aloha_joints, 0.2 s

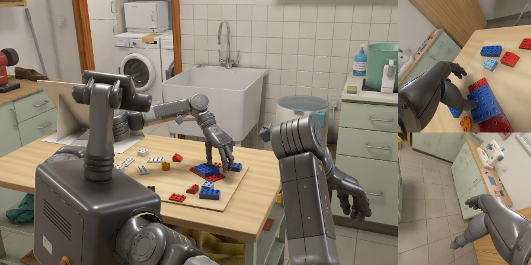R joints 146 89 -78 122 95 -111 42, 331 -407 232, 0 0 -100, 98 -20 0, 96, tips 15 -12 123, 21 106 124, 4 106 125, -13 107 122, -28 104 102. L joints 105 39 -88 64 130 -79 -69, 591 184 53, 0 -9 -100, 4 100 -9, 69, tips 16 -6 125, 24 -90 125, 6 -90 125, -10 -40 66, -21 -39 60. Torso joints 166. Base. Camera -296 -776 687, 60 71 -36, 76 -65 -3
[1.837, 0.687, -1.529, 1.125, 2.263, -1.388, -1.196, 0.72, 0.016, -0.006, 0.125, 0.024, -0.090, 0.125, 0.006, -0.090, 0.125, -0.010, -0.040, 0.066, -0.021, -0.039, 0.060, 2.546, 1.550, -1.367, 2.132, 1.666, -1.931, 0.740, 1.00, 0.015, -0.012, 0.123, 0.021, 0.106, 0.124, 0.004, 0.106, 0.125, -0.013, 0.107, 0.122, -0.028, 0.104, 0.102, 0.166, 0.000, 0.000, 0.000]

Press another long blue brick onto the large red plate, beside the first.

[1.860, 0.712, -1.520, 1.183, 2.256, -1.362, -1.126, 0.75, 0.015, -0.004, 0.125, 0.024, -0.091, 0.125, 0.006, -0.091, 0.125, -0.010, -0.040, 0.066, -0.021, -0.039, 0.060, 2.546, 1.552, -1.367, 2.134, 1.666, -1.931, 0.741, 1.00, 0.015, -0.012, 0.123, 0.021, 0.106, 0.124, 0.004, 0.106, 0.125, -0.013, 0.107, 0.122, -0.028, 0.104, 0.102, 0.167, 0.000, 0.000, 0.000]
